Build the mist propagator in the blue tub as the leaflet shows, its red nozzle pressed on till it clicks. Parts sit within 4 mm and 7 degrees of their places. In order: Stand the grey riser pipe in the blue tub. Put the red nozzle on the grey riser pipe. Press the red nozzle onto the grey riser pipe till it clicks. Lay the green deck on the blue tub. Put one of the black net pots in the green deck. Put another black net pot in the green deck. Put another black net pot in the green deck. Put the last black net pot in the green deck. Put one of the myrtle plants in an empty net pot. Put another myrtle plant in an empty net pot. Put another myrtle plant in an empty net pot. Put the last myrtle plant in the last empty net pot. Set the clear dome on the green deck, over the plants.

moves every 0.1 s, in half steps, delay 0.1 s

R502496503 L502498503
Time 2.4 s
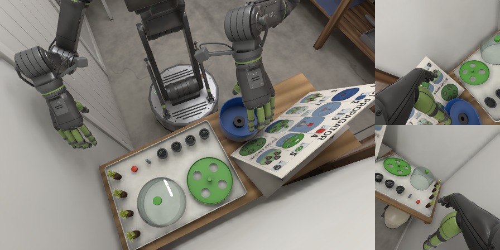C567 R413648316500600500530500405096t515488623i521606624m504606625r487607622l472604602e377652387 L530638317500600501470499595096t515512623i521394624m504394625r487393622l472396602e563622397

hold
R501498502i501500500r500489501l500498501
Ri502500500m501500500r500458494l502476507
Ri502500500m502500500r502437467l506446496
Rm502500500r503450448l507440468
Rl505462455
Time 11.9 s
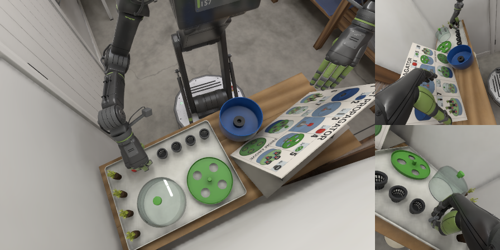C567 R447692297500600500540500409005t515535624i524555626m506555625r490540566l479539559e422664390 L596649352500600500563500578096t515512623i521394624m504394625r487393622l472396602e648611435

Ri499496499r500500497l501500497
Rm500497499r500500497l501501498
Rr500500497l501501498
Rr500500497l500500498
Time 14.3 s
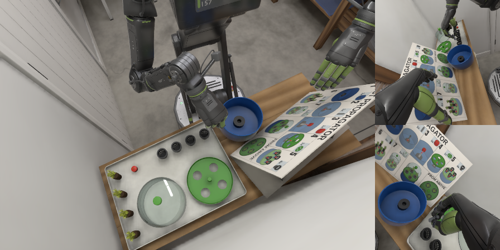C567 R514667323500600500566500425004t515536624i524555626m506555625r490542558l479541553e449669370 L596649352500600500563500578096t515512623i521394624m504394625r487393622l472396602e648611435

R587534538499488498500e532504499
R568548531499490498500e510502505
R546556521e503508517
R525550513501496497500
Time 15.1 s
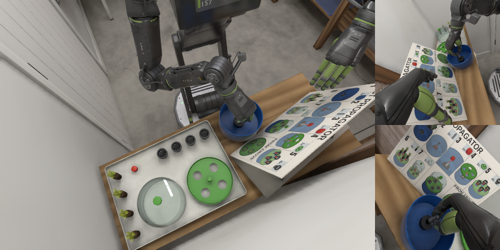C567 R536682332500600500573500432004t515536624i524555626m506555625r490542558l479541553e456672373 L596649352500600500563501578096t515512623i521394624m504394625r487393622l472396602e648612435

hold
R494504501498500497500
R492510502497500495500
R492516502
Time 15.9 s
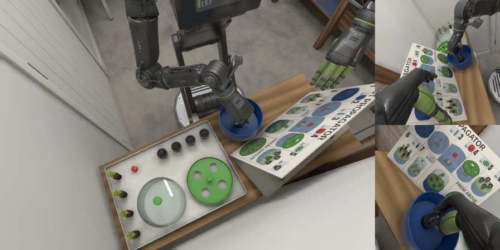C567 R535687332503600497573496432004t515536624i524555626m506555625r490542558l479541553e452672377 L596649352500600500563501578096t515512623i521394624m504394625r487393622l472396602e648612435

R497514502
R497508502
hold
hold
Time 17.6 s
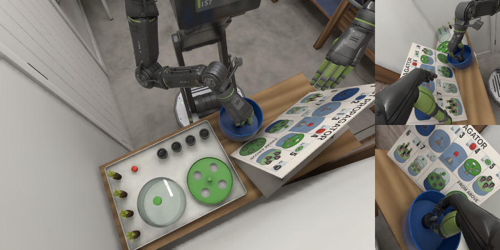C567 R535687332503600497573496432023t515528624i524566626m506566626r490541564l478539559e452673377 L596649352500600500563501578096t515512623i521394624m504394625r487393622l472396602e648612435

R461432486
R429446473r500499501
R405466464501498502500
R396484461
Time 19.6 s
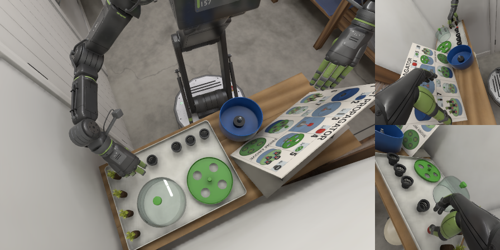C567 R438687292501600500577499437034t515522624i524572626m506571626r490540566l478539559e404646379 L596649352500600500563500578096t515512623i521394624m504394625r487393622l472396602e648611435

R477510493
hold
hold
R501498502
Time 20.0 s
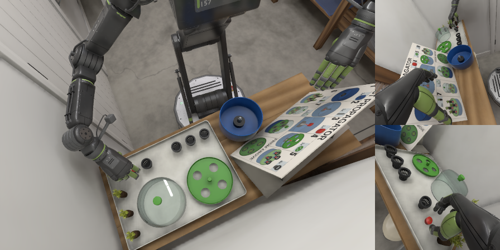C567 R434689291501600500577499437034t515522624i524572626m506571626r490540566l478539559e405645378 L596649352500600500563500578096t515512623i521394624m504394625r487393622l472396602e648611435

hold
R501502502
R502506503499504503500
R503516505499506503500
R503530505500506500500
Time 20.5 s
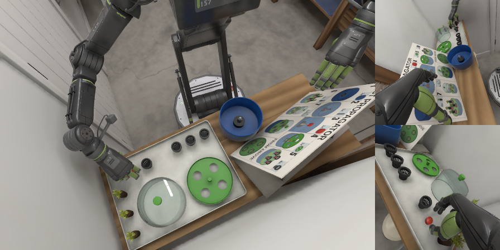C567 R434690291500600500577500436034t515522624i524572626m506571626r490540566l478539559e405646378 L596649352500600500563500578096t515512623i521394624m504394625r487393622l472396602e648611435

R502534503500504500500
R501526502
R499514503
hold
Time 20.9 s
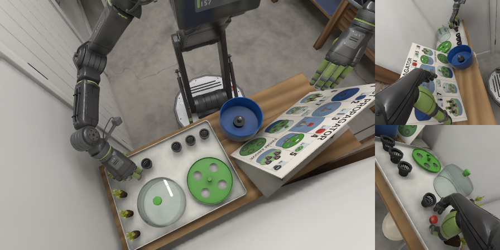C567 R434696291499600500575500434034t515522624i524572626m506571626r490540566l478539559e406648379 L596649352500600500563500578096t515512623i521394624m504394625r487393622l472396602e648611435

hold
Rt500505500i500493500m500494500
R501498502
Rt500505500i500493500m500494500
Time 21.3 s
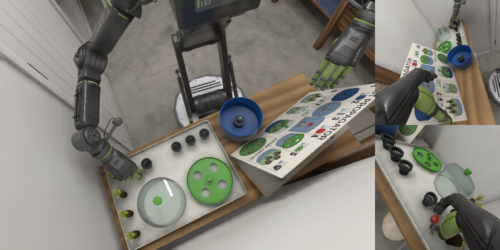C567 R434697291499600500575500434029t515525624i524568626m506568626r490540566l478539559e406648380 L596649352500600500563500578096t515512623i521394624m504394625r487393622l472396602e648611435

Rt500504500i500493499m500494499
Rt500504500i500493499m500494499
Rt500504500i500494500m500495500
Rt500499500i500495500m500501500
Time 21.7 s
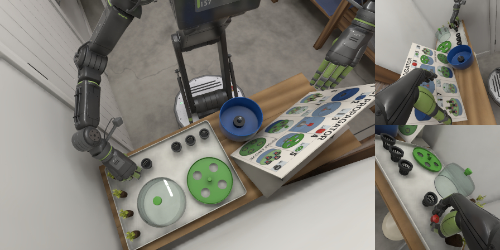C567 R434697291499600500575500434018t515529624i524560625m506562625r490540566l478539559e407648379 L596649352500600500563500578096t515512623i521394624m504394625r487393622l472396602e648611435

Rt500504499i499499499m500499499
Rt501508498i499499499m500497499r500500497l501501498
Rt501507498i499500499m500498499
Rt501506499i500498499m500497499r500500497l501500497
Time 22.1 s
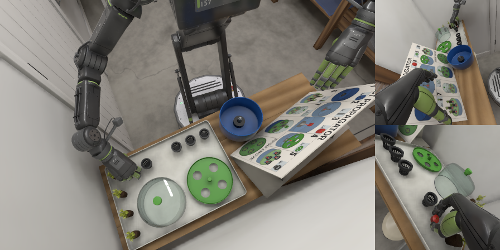C567 R434697291499600500575500434016t515529624i524560625m507561625r490540564l479540558e407648379 L596649352500600500563500578096t515512623i521394624m504394625r487393622l472396602e648611435

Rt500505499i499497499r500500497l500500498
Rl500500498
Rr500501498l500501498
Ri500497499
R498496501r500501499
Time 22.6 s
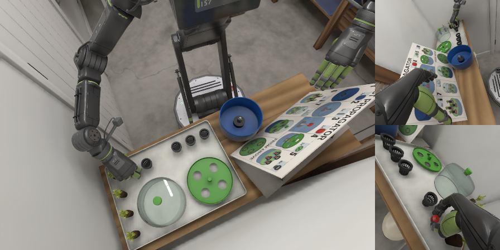C567 R434697291499600500575500434016t515530624i523560625m507561625r490540561l479540555e407648379 L596649352500600500563500578096t515512623i521394624m504394625r487393622l472396602e648611435

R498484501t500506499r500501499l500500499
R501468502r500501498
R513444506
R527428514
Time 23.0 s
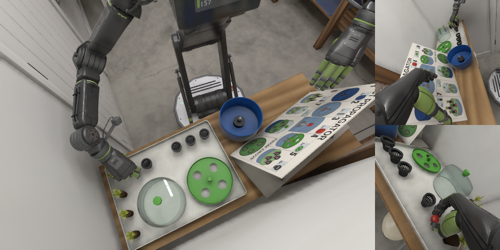C567 R434694291499600500575500434016t515530624i524559625m507561625r490541559l478540554e406647379 L596649352500600500563500578096t515512623i521394624m504394625r487393622l472396602e648611435

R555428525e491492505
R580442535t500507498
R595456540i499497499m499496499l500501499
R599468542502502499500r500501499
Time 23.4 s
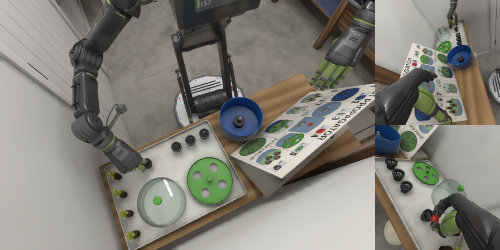C567 R445680296499600500575501433016t515530624i524559625m507561625r490542559l478540553e404645380 L596649352500600500563500578096t515512623i521394624m504394625r487393622l472396602e648611435

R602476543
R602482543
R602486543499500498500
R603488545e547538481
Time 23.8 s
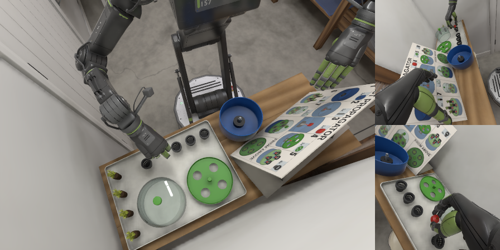C567 R467675304499600500574501433015t515530624i524559625m506561625r490542558l478541553e407649378 L596649352500600500563500578096t515512623i521394624m504394625r487393622l472396602e648611435

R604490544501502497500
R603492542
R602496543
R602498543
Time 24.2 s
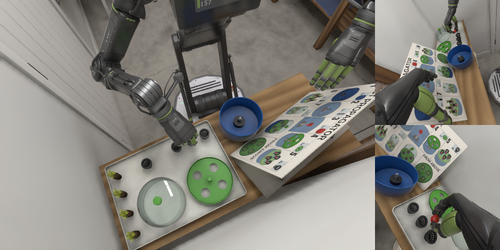C567 R490674313500600500573500432015t515530624i524559625m506561625r490542558l478541552e419657373 L596649352500600500563500578096t515512623i521394624m504394625r487393622l472396602e648611435

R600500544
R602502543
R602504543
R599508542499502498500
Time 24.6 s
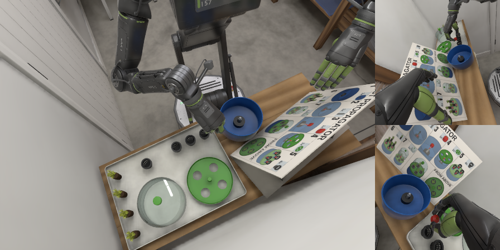C567 R512674323500600500573500432015t515530624i524559625m506561625r490542558l478541552e435664368 L596649352500600500563500578096t515512623i521394624m504394625r487393622l472396602e648611435

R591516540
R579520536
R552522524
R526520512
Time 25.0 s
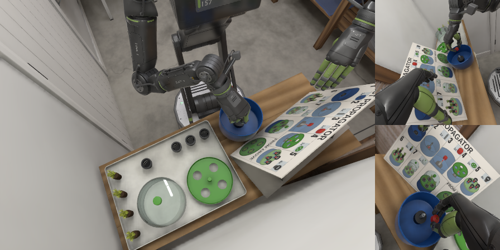C567 R532677331500600500572500431015t515530624i524559625m506561625r490542558l478541552e452669368 L596649352500600500563501578096t515512623i521394624m504394625r487393622l472396602e648611435

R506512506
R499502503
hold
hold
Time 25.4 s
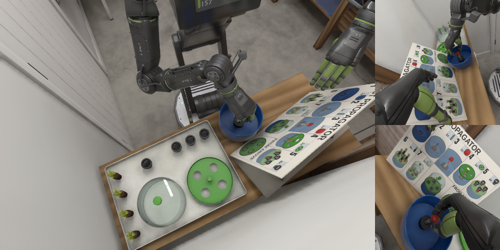C567 R536680332500600500573500431015t515530624i524559625m506561625r490542558l478541552e455670370 L596649352500600500563500578096t515512623i521394624m504394625r487393622l472396602e648612435

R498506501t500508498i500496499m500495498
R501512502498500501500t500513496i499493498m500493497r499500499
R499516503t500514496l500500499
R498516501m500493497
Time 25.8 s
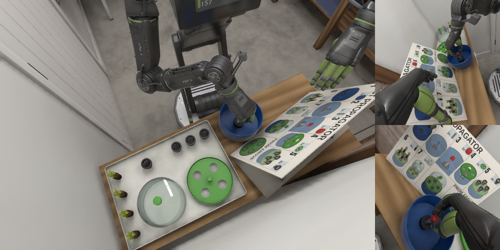C567 R536682332499600499573500431014t514530624i524559625m506561625r490542557l478541552e454670370 L596649352500600500563501578096t515512623i521394624m504394625r487393622l472396602e648612435

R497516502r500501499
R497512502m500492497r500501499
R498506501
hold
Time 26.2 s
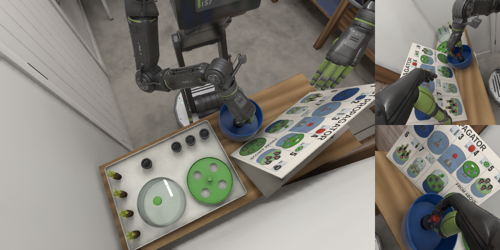C567 R536685332500600499573499431014t514530624i524559625m506561625r490543556l478541552e453670372 L596649352500600500563501578096t515512623i521394624m504394625r487393622l472396602e648611435

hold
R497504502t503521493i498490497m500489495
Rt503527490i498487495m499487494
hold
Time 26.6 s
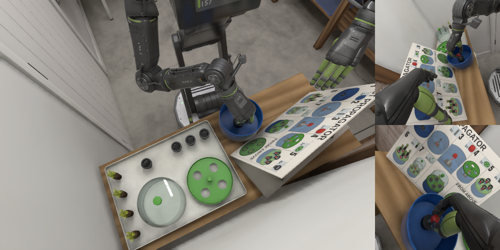C567 R536685332500600499573499431014t514531624i524558625m507560625r490543556l478541551e453671372 L596649352500600500563501578096t515512623i521394624m504394625r487393622l472396602e648612435

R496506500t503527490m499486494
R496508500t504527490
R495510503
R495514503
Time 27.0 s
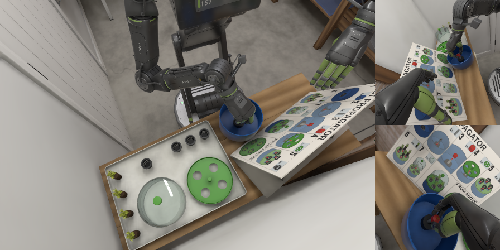C567 R536686332500600499573499431012t514531624i525557625m506560625r490543556l478541551e453671372 L596649352500600500563501578096t515512623i521394624m504394625r487393622l472396602e648612435

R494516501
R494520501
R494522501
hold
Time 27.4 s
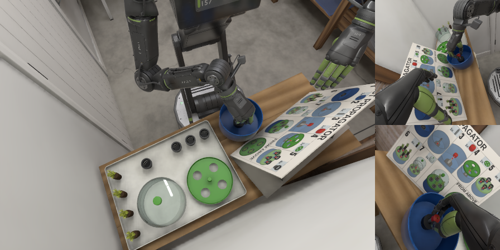C567 R536687332500600498573498431012t514532624i525557625m506560624r490543556l478541551e453671372 L596649352500600499563501578096t515512623i521394624m504394625r487393622l472396602e648612435

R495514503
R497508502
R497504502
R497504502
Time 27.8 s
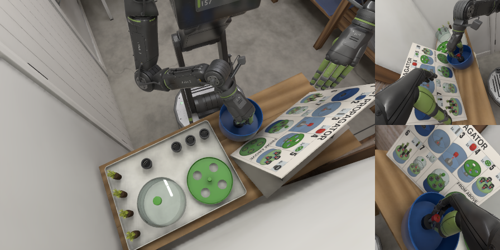C567 R536687332500600498573499431011t514532624i525557625m505560624r490543556l478541551e452671373 L596649352500600500563501578096t515512623i521394624m504394625r487393622l472396602e648612435

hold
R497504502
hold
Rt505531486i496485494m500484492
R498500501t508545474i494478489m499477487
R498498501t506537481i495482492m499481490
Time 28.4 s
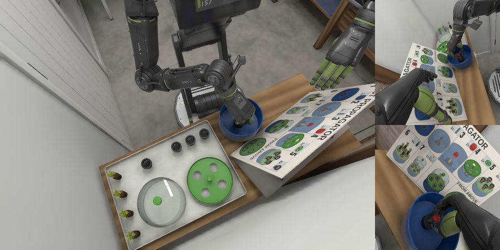C567 R536687332500600499573499431011t515532624i525557625m506560624r490543556l478541551e453671372 L596649352500600500563501578096t515512623i521394624m504394625r487393622l472396602e648612435

Rt501513496i498494498m499493497
Rt499498500i500501500m498501500
Rt500497500i501503500m498502500
Rt500495500i500505500m499504500
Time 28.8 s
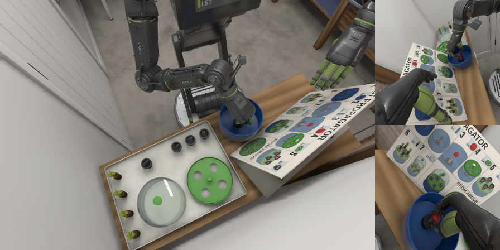C567 R536687332500600499573500431014t514531624i525558625m506562625r490543556l478541551e453671372 L596649352500600500563501578096t515512623i521394624m504394625r487393622l472396602e648612435

Rt501494500i500509500m500507500r500498503l500500502
Rt501496500i499508500r500499503l501498505
Ri499505500m501503500r500498506l500499504
R498494501t500500501r500500504
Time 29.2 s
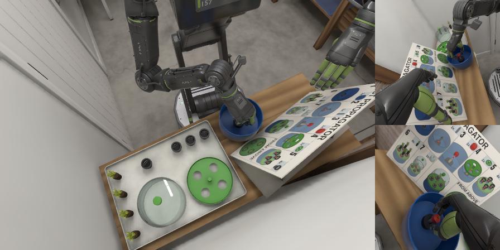C567 R536687332499600499573500431028t515525624i525567625m506568625r490542559l478540555e453671372 L596649352500600500563500578096t515512623i521394624m504394625r487393622l472396602e648612435

R498482501r500500504l500500502
R497470502i499500500r500500502
R496470500t500501500r500500502l501500502
R497476502r500500502
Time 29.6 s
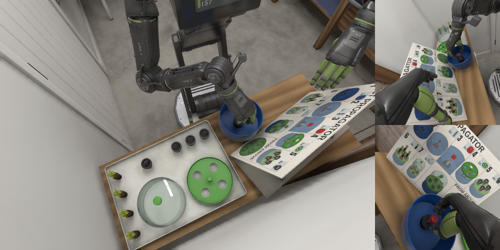C567 R536683332500600499573500431028t515525625i524568625m506568625r490541564l478540557e454670371 L596649352500600500563501578096t515512623i521394624m504394625r487393622l472396602e648612435

Rl501500501
Rr500499501
Rr500499501l500499501
Rt500506500i500496501m500496501l500499501
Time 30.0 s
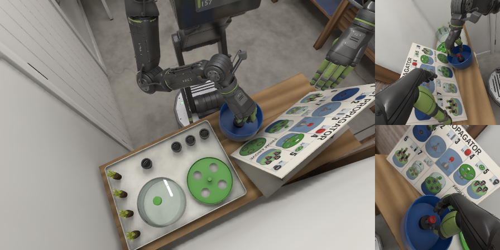C567 R536681333500600499573500431028t515526625i523568625m506568625r490541566l479540559e455670370 L596649352500600500563501578096t515512623i521394624m504394625r487393622l472396602e648612435

hold
Rt500505500i500495500m500495500
Rt500505500i500493500m500494500
Rt500505500i500493500m500494500
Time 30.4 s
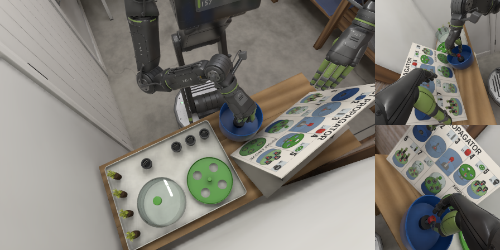C567 R536681333500600499573500431017t515531625i523563626m506563625r490540566l478539559e455670370 L596649352500600500563501578096t515512623i521394624m504394625r487393622l472396602e648612435

Rt500505500i500494500m500495500
Rt500505499i500496499m500497499
Rt502519493i498489496m499490496r500500498l501500498
R498500501t500507497i499496498m500496498r500500499l501500500
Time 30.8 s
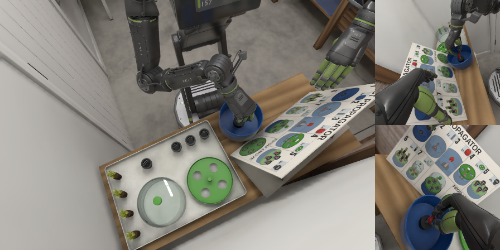C567 R536681333500600499573500431003t515538624i523556625m506557625r490540566l478539559e455670370 L596649352500600500563501578096t515512623i521394624m504394625r487393622l472396602e648612435

R497506502t501514494i499493497m500493497r500500497l500501498
R497512502t501505498i500497499m500499499r500500497l501500497
R497512502t500496501i500501500m500503501l501501497
R497512502t500496502i500501501r500500497l501501498
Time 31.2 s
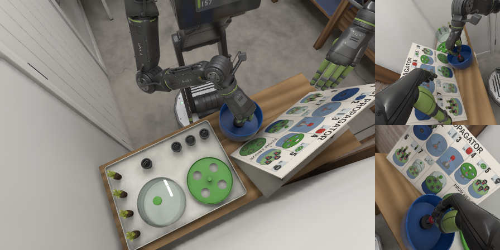C567 R536683333500600499573500431000t516545622i523553624m506552623r490540563l479539556e454670371 L596649352500600500563501578096t515512623i521394624m504394625r487393622l472396602e648612435

R495514503t500495502i500502501m500504502r500500504l500500504
R495520503t500504499i499497499m500500501r500500503l500499503
R495524503t501513495i498492497m500496499r500501500l500499500
R494528501t502517493i498491497m500495499r500500497l500500497
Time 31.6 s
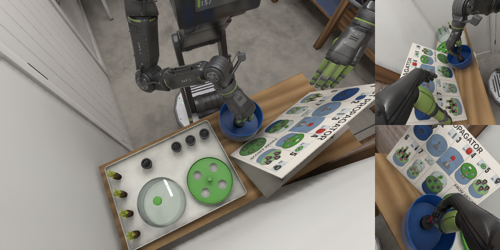C567 R536683333501600498573498431000t515542623i523554625m506552622r490540565l479539558e453670371 L596649352500600499563501578096t515512623i521394624m504394625r487393622l472396602e648612435

R493532500t502512495i499494497m500498500r500500497
R492528498t501507498i500497499m500501501r500500497l501501498
Rm500501501r500500497l501501498
R493520497t501506499l501501498
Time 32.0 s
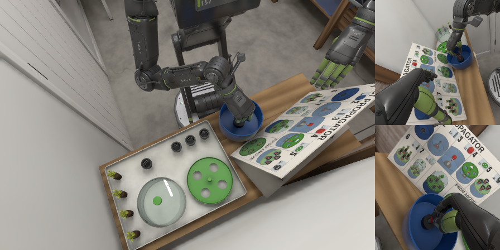C567 R536684333501600498573498431000t515544622i523552624m506550621r490540561l479540555e453671372 L596649353500600499563501578096t515512623i521394624m504394625r487393622l472396602e648612435

R495514496t501504499i499499500m500502502r500501497l500500498
R497504495t500502499i500501500m500503502r500501499l500500499
R497494495t500494501i500507501m500510503r500500502l501500502
R498484497t500485501i501514501m501516503r500499507l500499506
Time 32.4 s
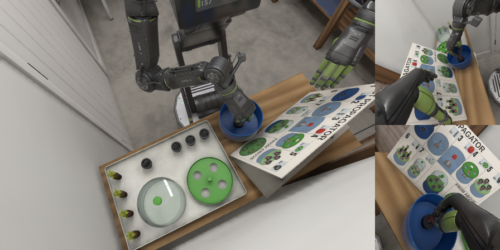C567 R536684333500600499573499431000t515543623i523553625m506551622r490541558l479540553e453671372 L596649352500600500563501578096t515512623i521394624m504394625r487393622l472396602e648612435

R497478499t499482502i500515501m501517503l500499505
R497480502l500499504
hold
Rr500500501
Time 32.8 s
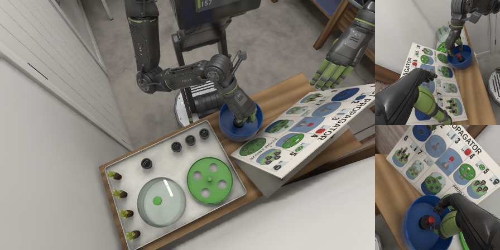C567 R536681332500600499573500431028t515526625i523569626m507569625r491540565l479539559e454670370 L596649352500600500563501578096t515512623i521394624m504394625r487393622l472396602e648612435

hold
hold
R497488499
R494476494500502500500
R482474471500504500500
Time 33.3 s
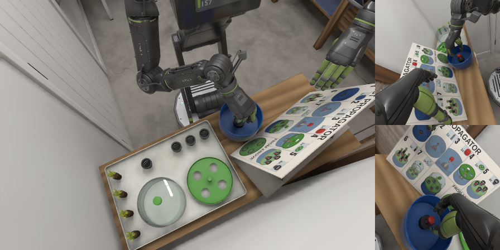C567 R536680332499600499573500431030t515524625i523569626m507569625r491540566l479539559e455670370 L596649352500600500563500578096t515512623i521394624m504394625r487393622l472396602e648612435

R467478447500506500500
R453486428500508500500
R446494416500510500500
R445500411500512500500
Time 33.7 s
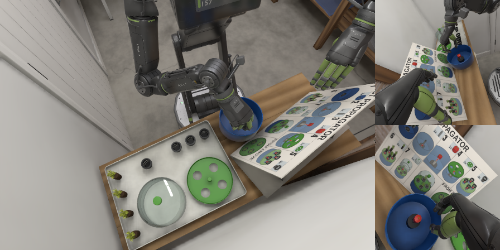C567 R530676322499600499570500428030t515524625i523569626m507569625r491540566l479539559e453667365 L596649352500600500563501578096t515512623i521394624m504394625r487393622l472396602e648612435

R445504411500512500500
R444508413500512500500
R444510413499510498500
R445516411499510498500
